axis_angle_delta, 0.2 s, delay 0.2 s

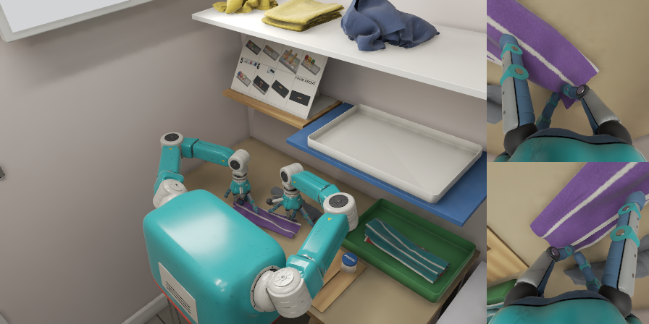R 431 67 40, -8 -3 -100, 94 32 -9, 4, tips 0 6 120, 91 0 113, 0 23 121, -90 0 113. L 354 275 41, -9 -1 -100, -99 -15 9, 0, tips 0 -6 119, 85 0 117, 0 -20 121, -82 0 118. Base. Camera -380 -707 1153, 50 63 -59, 74 -66 -8

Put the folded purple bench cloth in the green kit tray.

right position: -0.1 -0.1 0.8; rotation: -0.25 0.96 -0.13 0.1; gripper: 0.7; thumb: 0.0 -0.4 0.3; index: 0.5 0.0 -0.4; middle: 0.0 -0.2 0.3; ring: -0.6 0.0 -0.5
left position: -0.2 0.0 0.8; rotation: 0.37 0.71 0.61 0.1; gripper: 0.0; thumb: 0.0 -1.1 -0.8; index: 0.0 0.0 0.0; middle: 0.0 1.9 -0.9; ring: 0.7 0.0 0.3
